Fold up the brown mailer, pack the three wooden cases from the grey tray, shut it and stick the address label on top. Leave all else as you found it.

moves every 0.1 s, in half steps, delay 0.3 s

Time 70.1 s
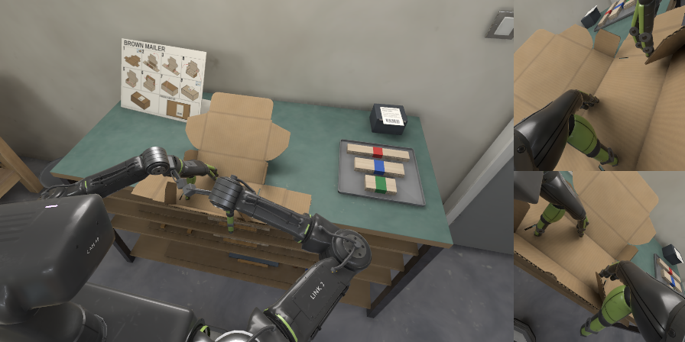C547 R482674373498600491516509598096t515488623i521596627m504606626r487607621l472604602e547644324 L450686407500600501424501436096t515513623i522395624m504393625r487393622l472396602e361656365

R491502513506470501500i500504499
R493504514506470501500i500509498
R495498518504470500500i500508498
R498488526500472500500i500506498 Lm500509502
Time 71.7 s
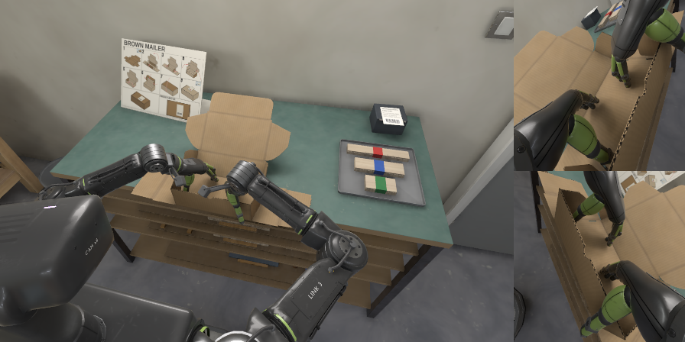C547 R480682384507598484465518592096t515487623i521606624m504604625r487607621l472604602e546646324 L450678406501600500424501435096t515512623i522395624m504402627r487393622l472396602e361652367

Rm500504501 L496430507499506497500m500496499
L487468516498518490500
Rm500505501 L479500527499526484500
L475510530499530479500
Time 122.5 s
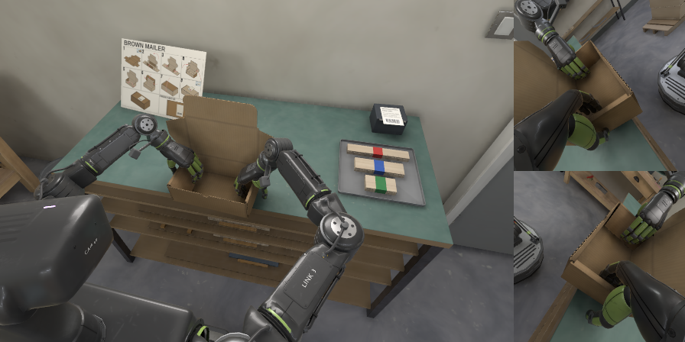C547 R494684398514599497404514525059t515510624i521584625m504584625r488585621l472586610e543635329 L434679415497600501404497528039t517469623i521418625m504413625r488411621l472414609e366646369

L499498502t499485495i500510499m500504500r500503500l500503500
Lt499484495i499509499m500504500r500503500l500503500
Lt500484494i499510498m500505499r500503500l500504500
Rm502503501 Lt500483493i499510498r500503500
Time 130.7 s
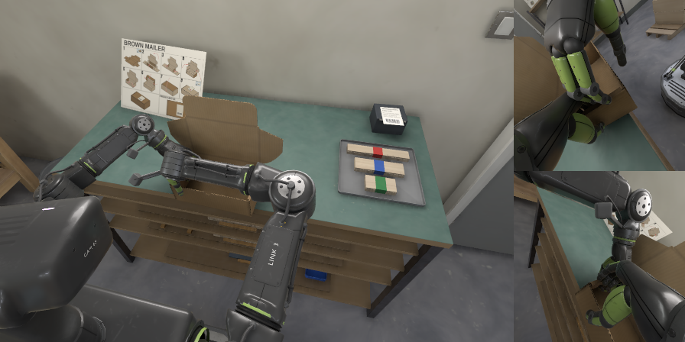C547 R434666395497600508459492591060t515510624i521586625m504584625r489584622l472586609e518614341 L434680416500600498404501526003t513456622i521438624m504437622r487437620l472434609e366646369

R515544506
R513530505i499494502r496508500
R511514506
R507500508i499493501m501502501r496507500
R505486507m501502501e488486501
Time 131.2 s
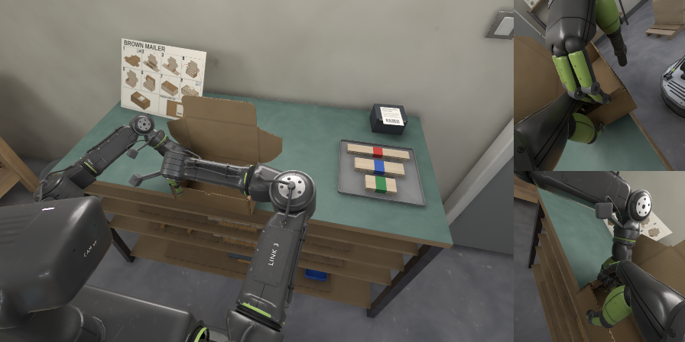C547 R434666395497600508459491591061t515510624i521587625m503584625r488584621l472587609e518614341 L434680416500600498404501527003t513456622i522438624m504437622r488437620l472434609e366646369

R512464499494498499500i500494500e504476493
R519448485504496502500r496508499l500503500 L498506495t500480490i499512496m500507497r500505498
R528460456510510503500i501502499m500499499l500501500 L498504495t500493497i499504499m500503499r500502499
R528490424512526504500i501504499r501499500l500497501 L498500495t500501500i500499500m500499500r500499500l500499500
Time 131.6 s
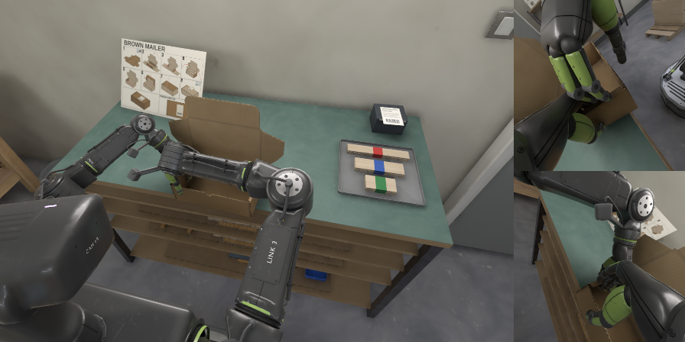C547 R435664395499600502459498591058t515510624i520581626m504585626r487584622l472588609e517611341 L434680416500600497404501527003t514456622i522438624m505437622r488437620l472434609e366646369

R529504414513532505500r503494500 L498498495t500503500i500497500m500497500r500497500l500496500
R529512418512534504500i500503500m499500500 L499496497t500505500i501495500m500495500r500495500l500494500
R538536432511534501500r502496500 L501494498t501527502i500481501m500484502r500485501l500485500
R544558446509534500500e504514502 L501488498500498500500t501532502i500474501m500479503r500481501l500482500
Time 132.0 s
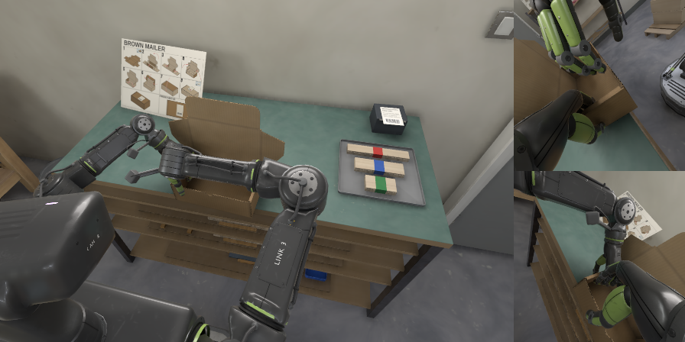C547 R439658387498600508467491594058t515510624i521582626m505585625r484592621l472589609e523607337 L434680416500600499404500528006t514457622i522437624m504436622r488436620l472434609e365646369

R549568453509536500500e495524509 L499456502500492500500t501526502i499484501m500484502r500486501
R545564456507534499500e495528513 L498418504500486500500i499497500m500495501
R528538472504520500500 L500398500502486501500
R511514488 L501404494502488501500m500501500r500499500l501500500
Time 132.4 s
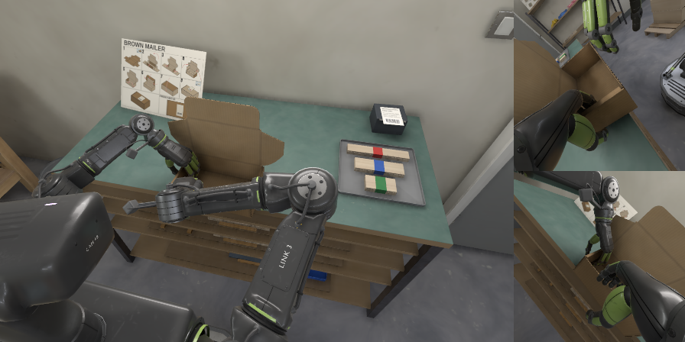C547 R447666373498598517492483598060t515510624i521584626m504585625r487585621l472587609e526607335 L434679415500600500404500527043t514478624i522419625m504421624r488422621l472419610e365646369

L491438486501482503500
L482472479500472504500
L476488476500468504500
L477490475500468504500
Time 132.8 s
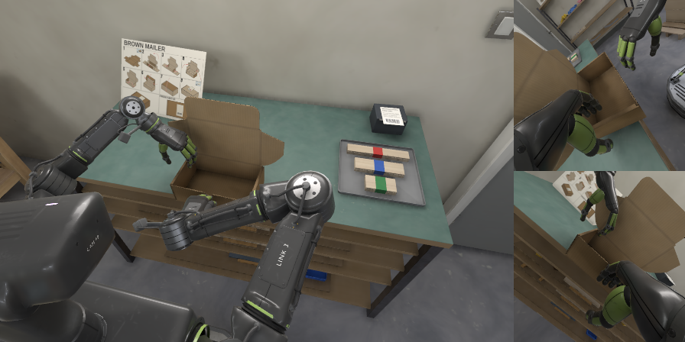C547 R454675368501598521508479597060t515510624i521584626m504585625r487585621l472587609e526611337 L433660416500600501402500518059t515490625i521416625m504416625r488416621l472413609e364637370

L479490476499468506500
L482490477499470506500e466486487
L490492486498480504500
hold
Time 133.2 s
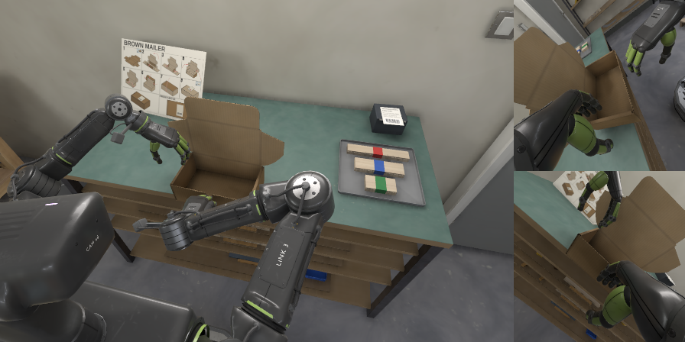C547 R454675367501598521508479598060t515510624i521584626m504585625r487585621l472587609e526611337 L428656411496600500400496495060t515491625i521416625m504416625r488415621l473413609e354636367

L501498498500500500500
hold
hold
hold
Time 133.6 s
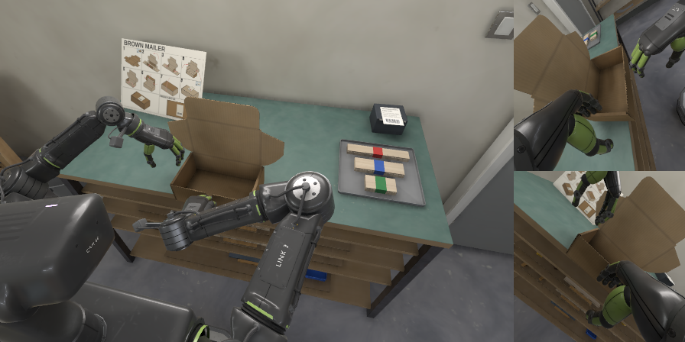C547 R454675367501598521508479598060t515510624i521584626m504585625r487585621l472587609e526611337 L425655408493600498402493480060t515491625i521416625m504416625r488415621l473413609e349634365

L500496496
L501496494
hold
hold
hold
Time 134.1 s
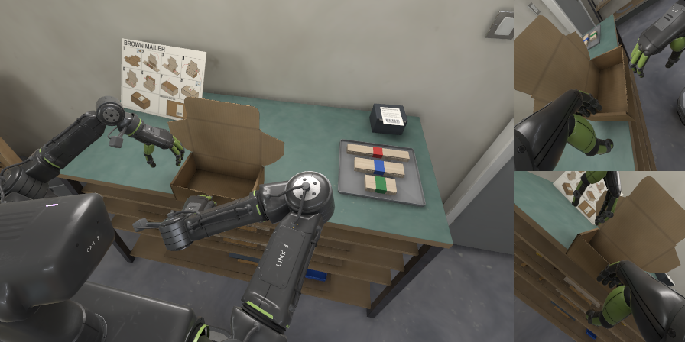C547 R454675368501598521508479598060t515510624i521584626m504585625r487585621l472587609e526611337 L425655408493600499402493480060t515491625i521416625m504416625r488415621l473413609e349634365

R502522514501516498500
R501542532501528498500
R507536547500524500500
R513518557500516500500e492514507
R520506562500508500500e504506500 L502496496
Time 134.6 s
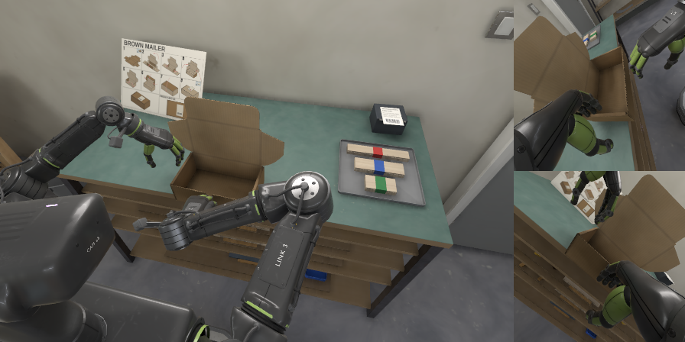C547 R454677369503598521512479597060t515510624i521584626m504585625r487585621l472587609e524613338 L426655408493600499402493480060t515491625i521416625m504416625r488415621l473413609e349634365

R521500563502504501500e508502497
R522498566502504501500e508502497
R521496556500500500500e506500497 L503498499
R519486507500486500500 L505498507
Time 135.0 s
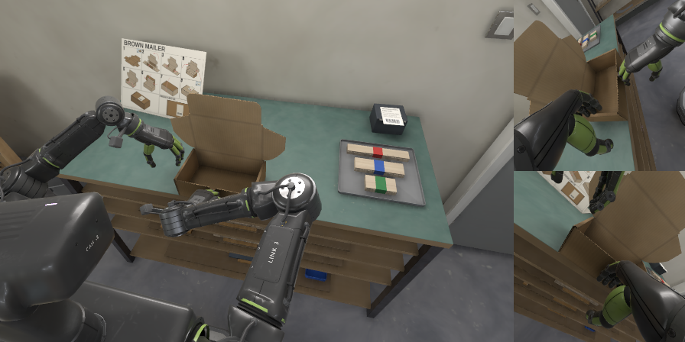C547 R456682381506598520525480595060t515510624i521584626m504584625r487585621l472587609e521617341 L425655408493600499402493480060t515491625i521416625m504416625r488415621l473413609e349634364

R520470461500472500500 L508498515501498503500
R537454456495466502500 L511498517
R556446471487466502500 L511498517
R564444481483468502500 L509500521499498502500
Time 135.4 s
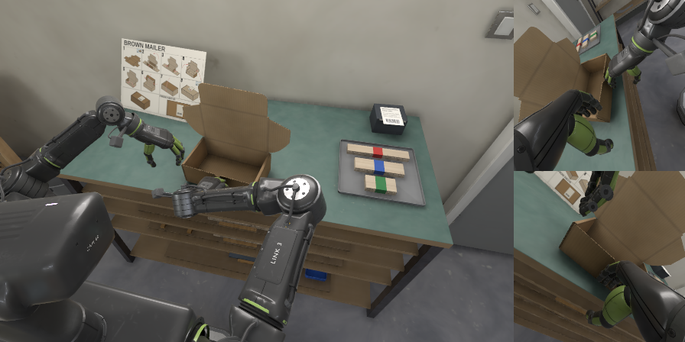C547 R460681391505598520522480595060t515510624i521584626m504585625r487585621l472587609e524616339 L426655409494600498402493480060t515491625i521416625m504416625r488415621l473413609e350634365

R565444484483468502500e573470421 L509500523
R566444485484468501500 L509500521502498501500
R566444487483468498500 L509500518502498501500
R561456500486466497500 L509500518499498502500
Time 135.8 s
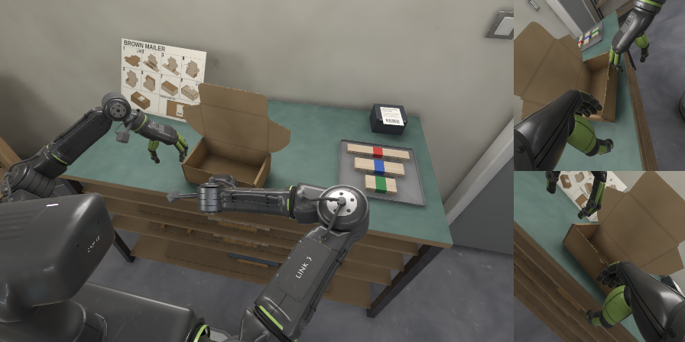C547 R471671384500599513497487599060t515510624i521584626m504585625r487585621l472587609e542610325 L428655413492600498403492479060t515491625i521416625m504416625r488415621l473413609e354633367

R556470518488464498500 L508500520499498502500
R555484533490464497500 L509500523501498503500
R552490543493464496500 L508498520
R550494546493464496500 L503498511
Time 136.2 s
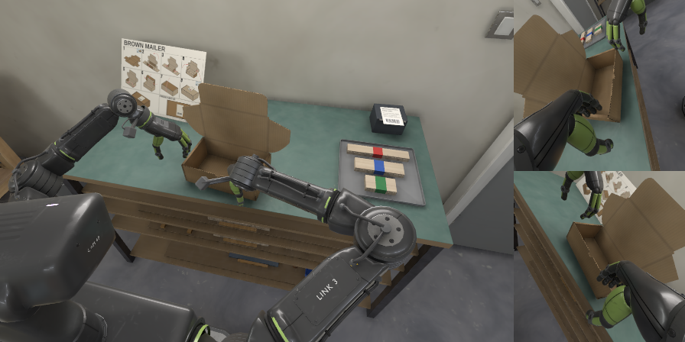C547 R487659383500600500470500595060t515510624i521584626m504585625r487585621l472587609e554608310 L430656419491600497403490477060t515491625i521416625m504416625r488415621l473413609e360632369

R549494548493464496500
R549494548494464495500
R546494546496466495500
R526494527499478497500
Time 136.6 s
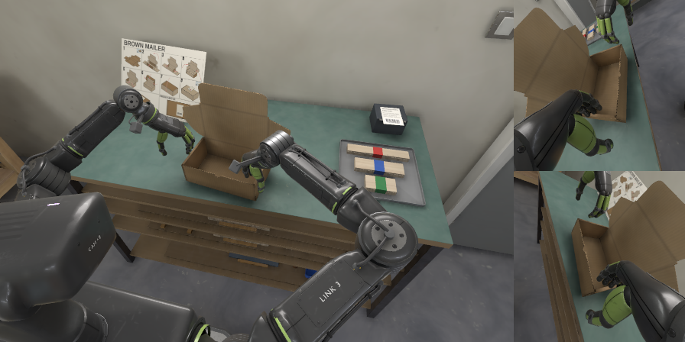C547 R497657392503600495449506586060t515510624i521584626m504585625r487585621l472587609e554611313 L431656422490599498403489476060t515491625i521416625m504416625r488415621l473413609e363632370

R508496506
hold
hold
hold
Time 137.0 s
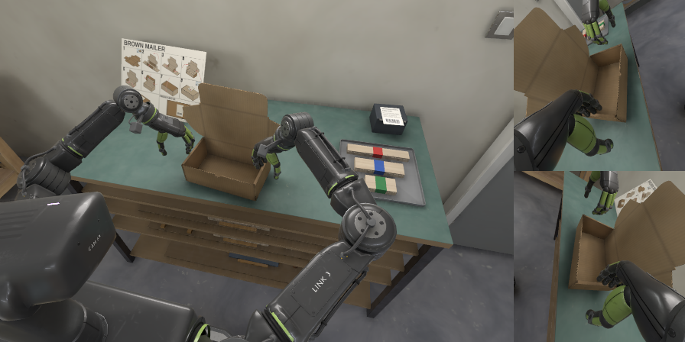C547 R506656401507599492431510572060t515510624i521584626m504585625r487585621l472587609e549615320 L431656423490599498403489476060t515491625i521416625m504416625r488415621l473413609e363632370

hold
L500498500
R498498499 L500498500
hold
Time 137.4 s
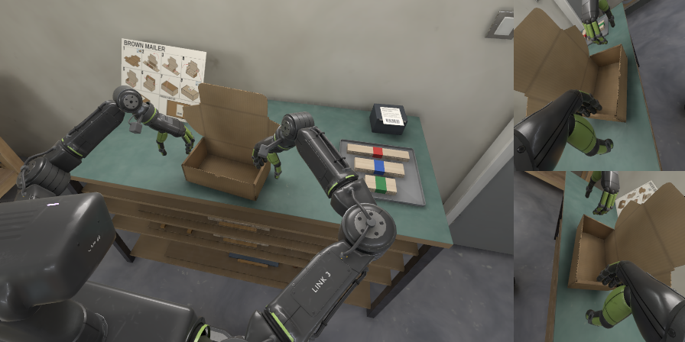C547 R506656401507599493431510571060t515510624i521584626m504585625r487585621l472587609e549615320 L431656422490599498403490476060t515491625i521416625m504416625r488415621l473413609e363632370

hold
hold
R489522494500510500500e502496496 L507524517500508500500
R484546492500518500500 L513548532500516500500
R489550494500512500500 L509550523500512500500
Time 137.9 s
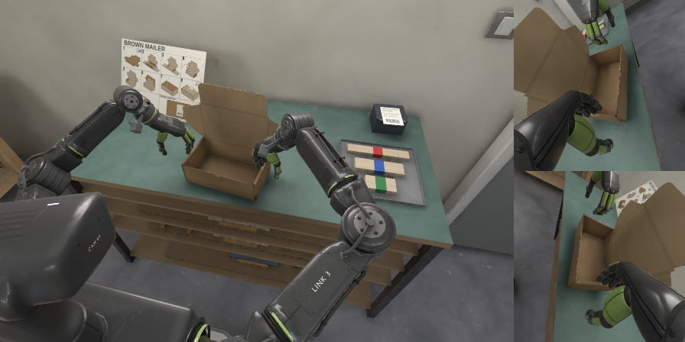C547 R506656401507599493431510572060t515510624i521584626m504585625r487585621l472587609e549615320 L431656423490599498403490476060t515491625i521416625m504416625r488415621l473413609e363632370

R497542496500504500500 L503540508
R501544494 L496542500
R503554495 L491552500498500504500m499495503
R505554496m501503504 L493552501
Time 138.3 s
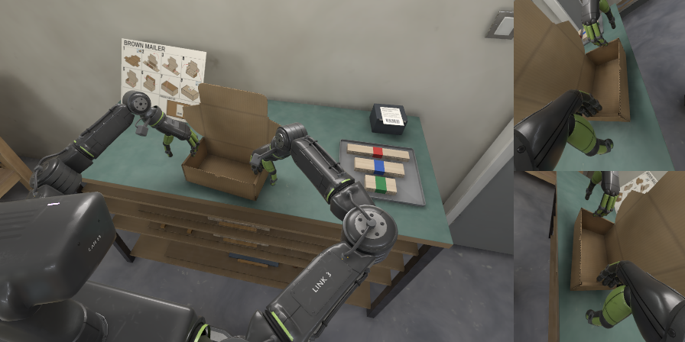C547 R503664401506600493437509577058t515510624i521584626m504582623r487585621l472587609e550616319 L433663427491600499402491484058t515491625i521416625m505419623r488415621l473413609e368634371

Lm500493506r500499501
R505550494 L492548503
Rm501505506r500501501 Lm500491507
R505544494m502506507 L490544502m500490507r501498501
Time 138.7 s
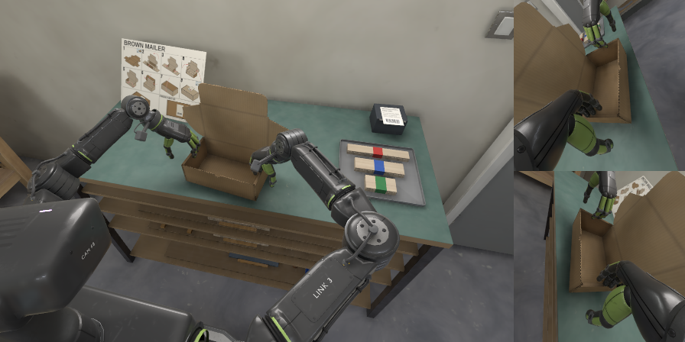C547 R503665401505600499437504578058t515510624i521584626m503581621r488584621l472587609e551618318 L434665427495600503401495484057t515491625i521416625m504420621r487416621l473413609e367637371

R505522494 L490520502m500489507r501497501
R505494494484500496500m502508508r500502501 L492494503m500488507
R504470493486504497500m501509507r500501500e492476503 L493470501493496510500m500488506r499500500
R506452485492506498500m501508504r500499500e497466492 L488450494496490507500m500489503r499501500
R522450457500510500500m500502500 L458448469500482500500m500501499e441476487
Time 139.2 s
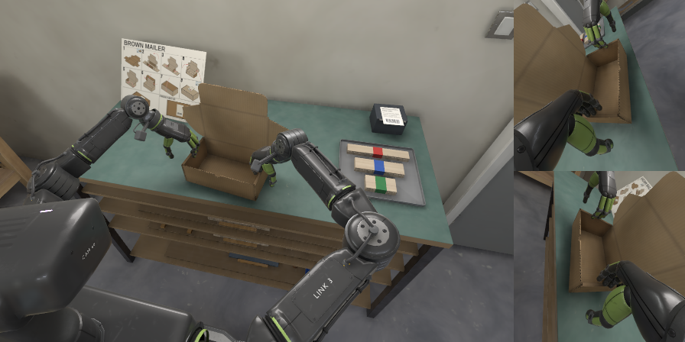C547 R503664401505600498437505578058t515510624i521584626m504582623r488585622l472587609e551618318 L433664427494600502401494484058t515491625i521416625m504419624r488415622l473413609e367636371

R541464425504514502500m499496496r500499500 L425462441502474496500m500507497
R552474412504514502500m499494496 L411472429502472496500m500507497
R555478416504514502500m499496497 L413478432502472496500m500504498
R555480420504514502500 L415480438501472494500
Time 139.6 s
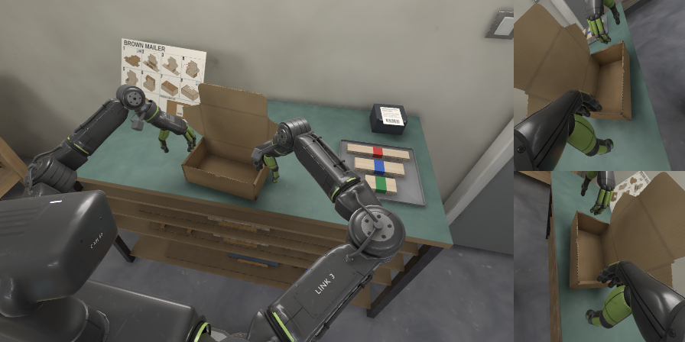C547 R506657397505600493441509581063t515510624i521584626m505590630r488585622l472587609e553613314 L429656426491600498403491477063t515491625i521416625m504408629r487415622l473413609e363632370

R555482420504514502500 L415480438501472494500m500501499
R553480419505516503500 L413478437500470496500
R554478418504516505500 L413480434500470496500
R551482419503516504500 L414480435502472496500
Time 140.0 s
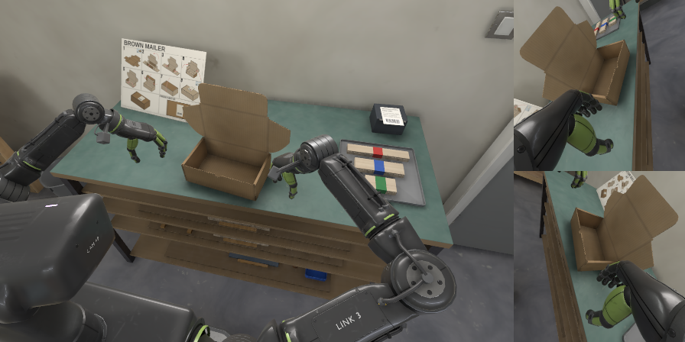C547 R519652379503600496451505587060t515510624i521584626m504584626r488585622l472587609e564614294 L410652411495600499410495457060t515491625i521416625m504415626r487415622l473413609e338633358

R551486420502520501500 L414482440502470496500
R548490426500526500500 L418488446499468497500
R546498429498532499500 L420496454498466499500
R543500430498534499500 L423498458499464502500
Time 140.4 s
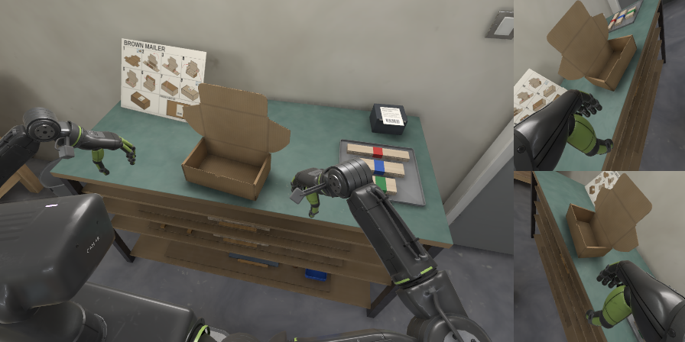C547 R531648361500600500462500592060t515510624i521584626m504584626r488585622l472587609e570621273 L392648396499600500422499438059t515491625i521416625m504416625r487415622l473413609e320632340

R542498432500534500500 L423498458499464502500
R545498431500534500500 L421498457500464500500
R540500435498530499500 L428498460500468500500
R525500461498518499500e489524474 L457498475499480502500
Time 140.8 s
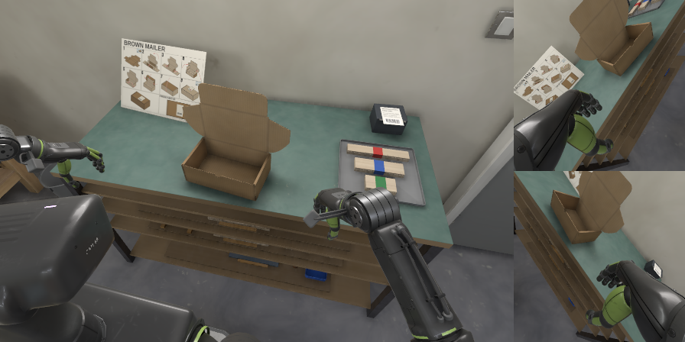C547 R541647346500600500484500599060t515510624i521584626m504584626r488585622l472587609e570628256 L374647385500600501441500419059t515491625i521416625m504416625r487415622l473413609e309629319

Le498502490
R502500505
hold
L499500502
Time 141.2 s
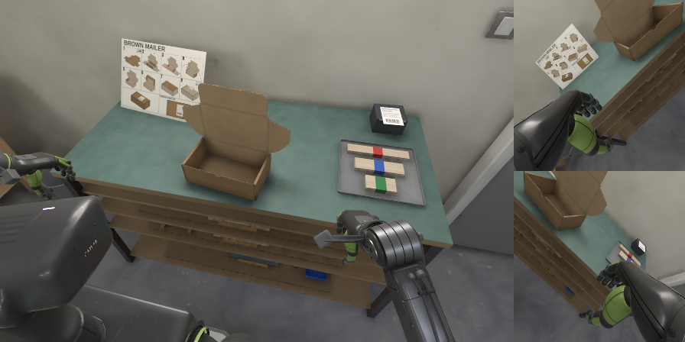C547 R550647332500600501506499600060t515510624i521584626m504584626r488585622l472587609e567636244 L360646376500600501461501408059t515491625i521416625m504416625r487415622l473413609e305627301

hold
B503498502
B511492510
B523483520
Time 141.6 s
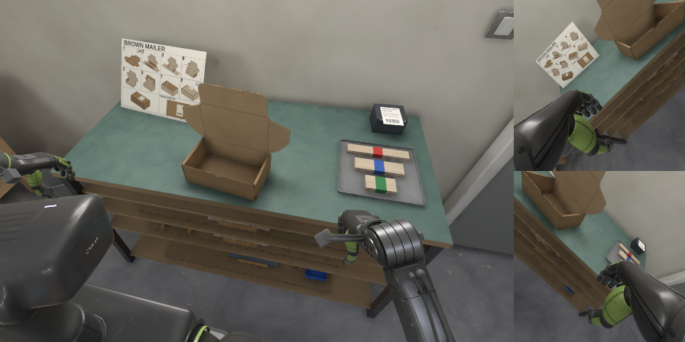C547 R550647333500600500505500600060t515510624i521584626m504584626r488585622l472587609e567636245 L360646377500600500461500408059t515491625i521416625m504416625r487415622l473413609e305627301

B534475528
B542470534
B547468538
B548467539
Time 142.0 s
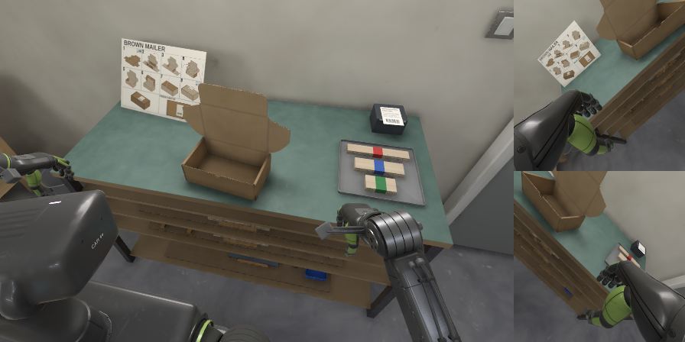C547 R553646342501600501501499600060t515510624i521584626m504584626r488585622l472587609e577636259 L361647378500600501465501406059t515491625i521416625m504416625r487415622l473413609e313627303

B544469536
B537474530
B528480523
B516488514
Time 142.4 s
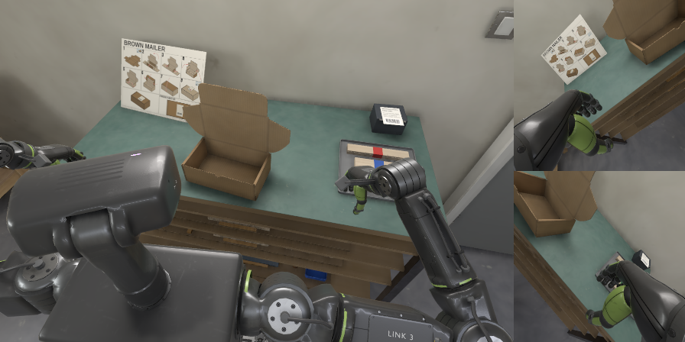C547 R562647370500600500491500600060t515510624i521584626m504584626r488585622l472587609e591636285 L368646386499600500474500403059t515491625i521416625m504416625r487415622l473413609e324627304

hold
hold
hold
hold
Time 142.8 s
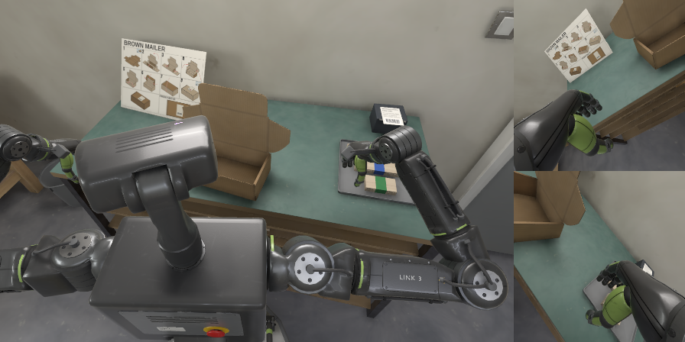C547 R567648390500600500484500599060t515510624i521584626m504584626r488585622l472587609e601636307 L372647392499600500481500402059t515491625i521416625m504416625r487415622l473413609e334627305

hold
hold
hold
hold
